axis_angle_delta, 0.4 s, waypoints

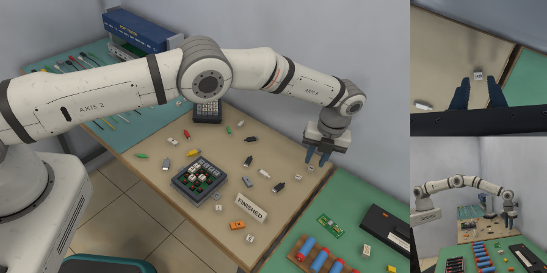R 319 -701 864, 0 1 -100, -23 -97 -1, 28. Base. Camera -259 -408 1479, 72 3 -69, 9 -100 4

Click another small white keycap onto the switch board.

position: 0.1 0.1 -0.6; rotation: -0.89 -0.13 -0.44 0.4
base: 0.0 0.0 0.0
